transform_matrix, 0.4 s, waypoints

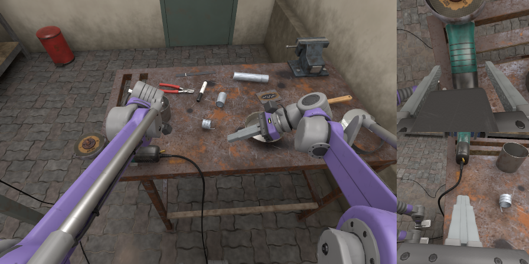R 396 -134 131, 9 81 -58, 99 -11 0, 0. L 422 194 84, 4 41 -91, 99 -11 0, 80. Camera 32 -5 665, 59 -4 -80, -7 -100 0
right matrix: 0.063 0.994 0.088 0.396 0.572 -0.108 0.813 -0.134 0.817 -0.001 -0.576 0.131; gripper: 0.000
left matrix: 0.103 0.994 0.044 0.422 0.907 -0.112 0.406 0.194 0.409 -0.002 -0.913 0.084; gripper: 0.080

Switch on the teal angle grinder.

right matrix: 0.063 0.994 0.088 0.416 0.572 -0.108 0.813 -0.049 0.818 -0.001 -0.576 0.102; gripper: 0.001
left matrix: 0.103 0.994 0.044 0.425 0.907 -0.112 0.406 0.219 0.409 -0.002 -0.913 0.027
